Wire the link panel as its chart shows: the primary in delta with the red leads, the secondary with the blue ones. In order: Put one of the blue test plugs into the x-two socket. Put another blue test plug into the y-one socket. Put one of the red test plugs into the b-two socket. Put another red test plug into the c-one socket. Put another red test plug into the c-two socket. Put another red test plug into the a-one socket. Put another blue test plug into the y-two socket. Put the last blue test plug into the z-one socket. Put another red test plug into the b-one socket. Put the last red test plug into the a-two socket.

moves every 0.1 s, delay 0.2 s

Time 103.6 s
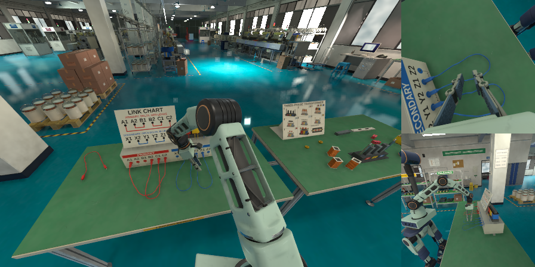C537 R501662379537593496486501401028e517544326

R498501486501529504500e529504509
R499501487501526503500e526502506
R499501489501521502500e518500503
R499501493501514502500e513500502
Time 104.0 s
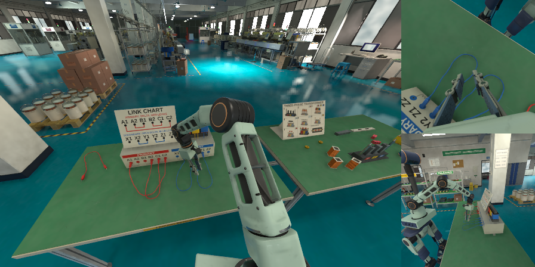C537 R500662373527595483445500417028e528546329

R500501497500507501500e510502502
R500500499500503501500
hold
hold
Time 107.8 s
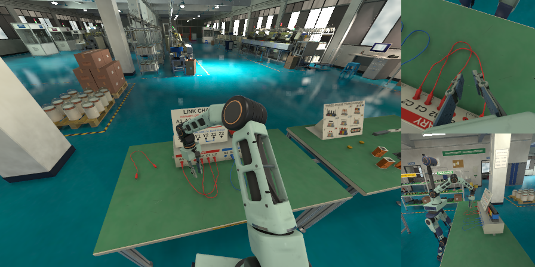C537 R500662370521596480430500428028e530546330

B496539500
B496538501
B496536501
B497535500
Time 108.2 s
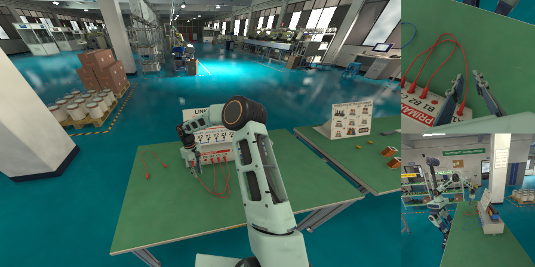C537 R500662370521596480430500428028e530546330

B497534500
B497533500
B496532501
B496531501
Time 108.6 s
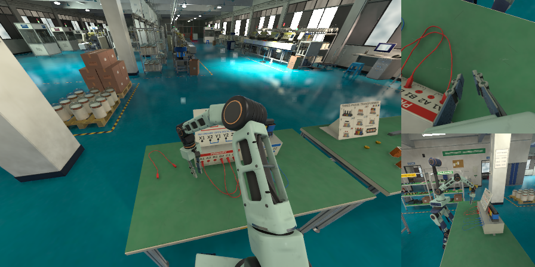C537 R500662370521596480430500428028e530546330

B497529500
B498527500
B498525500
B497524500
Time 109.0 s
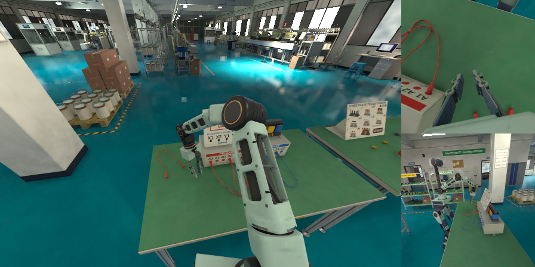C537 R500662370521596480430500428028e531546330

B497522500
B498520501
B498517501
B498515500
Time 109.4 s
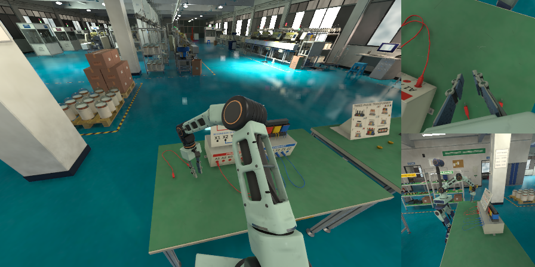C537 R500662370521596480430500428028e531546330

B499513500
B499512500
B499509500
B499507500
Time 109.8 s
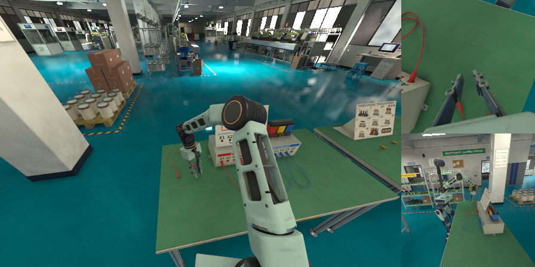C537 R500662370521596480430500428028e532546330

B500504500
hold
hold
hold
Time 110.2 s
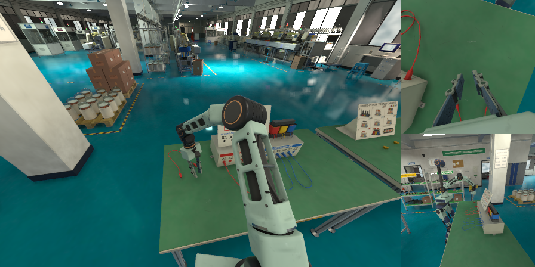C537 R500662370521596480430500428028e532546330

hold
R500501503
R499501507
R498503516
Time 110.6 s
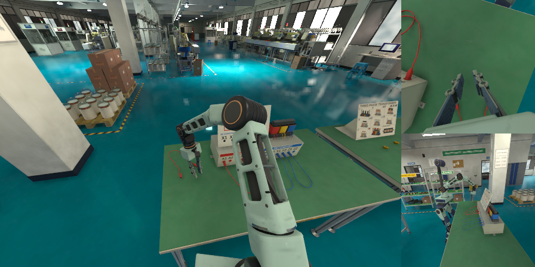C537 R500662370521596480430500428028e532546330

R497504525
R496506531500501500500
R495506534
R495506534
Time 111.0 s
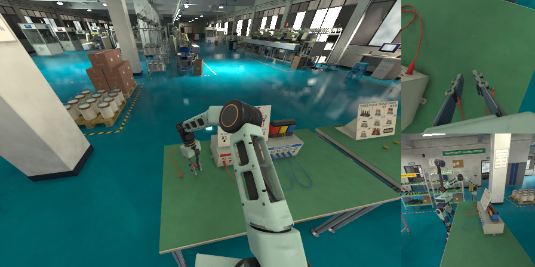C537 R499664379521596479430500429028e530554334

R495506535
R496506533e488540512
R497505528
R498504519501501500500
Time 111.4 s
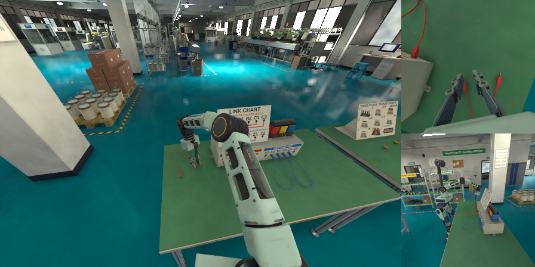C537 R497666394520596479430499429028e524570339

R498502510
R500501505
R500500502
hold
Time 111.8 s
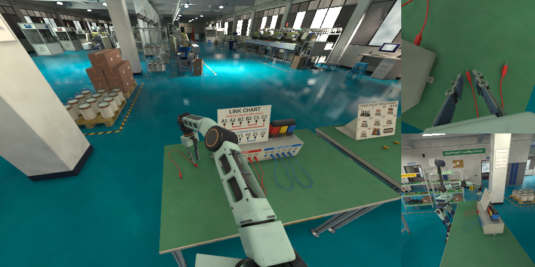C537 R496668401520596479429499430028e521578340

hold
hold
R500502501
R499506501
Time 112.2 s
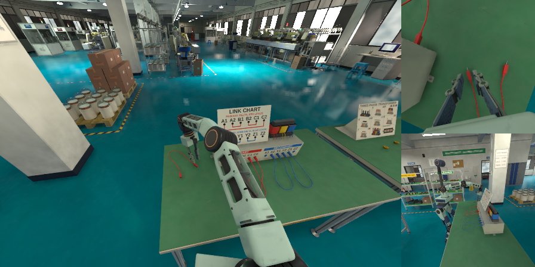C537 R496668401520596479429500430028e521578340

R498515502500499500500
R497522502500498500500
R498523502
R499520502500499500500
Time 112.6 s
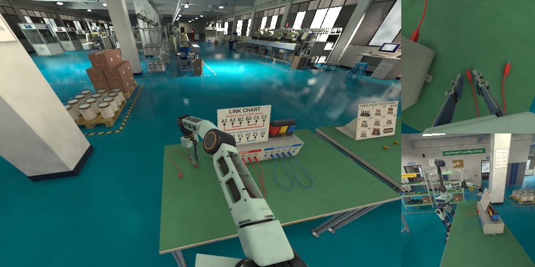C537 R495673402521596480430500429028e519583341

R499516501
R499512500
R500508500
R500504501
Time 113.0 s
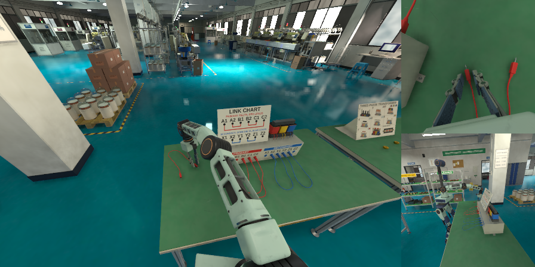C537 R495681402521596479431500428028e517589341

hold
R500503500
R500503500500500500490
R500503500500500500490
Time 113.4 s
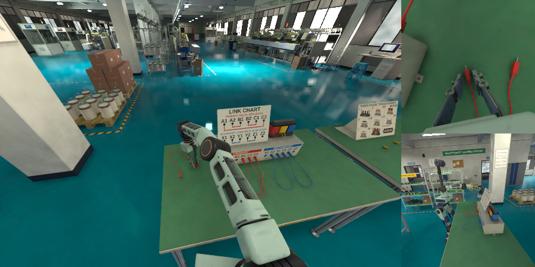C537 R495681403521596480431500428027e517590341

R500503500500500500490
R499503499499500500482
hold
hold
